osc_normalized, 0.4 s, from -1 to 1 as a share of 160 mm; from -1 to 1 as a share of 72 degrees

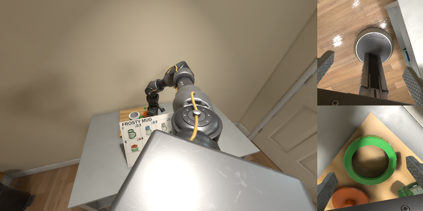R 369 -654 81, -1 0 -100, -3 100 0, 110. L 363 136 535, 0 0 -100, 0 -100 0, 110. Base. Head -67 40. Camera 84 -79 762, 30 -70 -65, -92 -39 0

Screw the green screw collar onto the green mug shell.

[-0.005, 0.002, -0.013, 0.001, -0.004, 0.001, -1.00, 0.000, 0.000, 0.000, 0.000, 0.000, 0.000, -1.00, 0.000, 0.000, 0.000, 0.000, 0.000]
